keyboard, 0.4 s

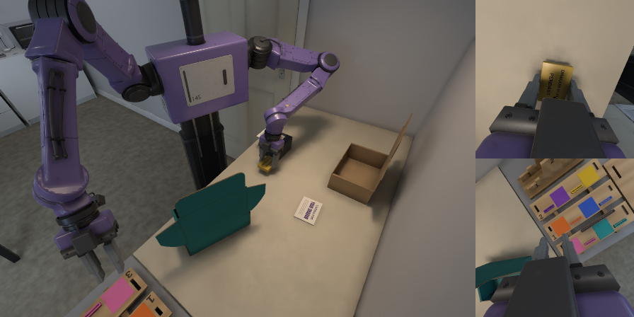R -303 484 190, 23 88 -42, -88 0 -47, 30. L 94 682 710, -12 98 -13, -75 0 66, 55. Base. Camera 725, -4 68 74, 100 6 0

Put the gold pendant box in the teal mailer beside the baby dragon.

L> r3 x4
